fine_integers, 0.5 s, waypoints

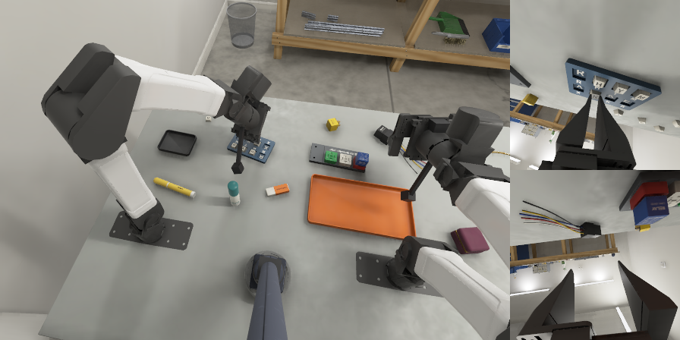R 358 -294 110, 89 8 -46, -12 99 -5, 75. L 357 89 27, 48 -24 -84, 24 96 -13, 13. Camera -93 12 629, 50 9 -86, 17 -99 0
35785,-29378,11008,-1523,20405,247,7500,35705,8861,2673,2709,25838,-2648,1258

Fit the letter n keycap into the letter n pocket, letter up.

35787,-29369,11010,-1526,20404,248,7500,35903,8894,2673,2708,25838,-2648,1043
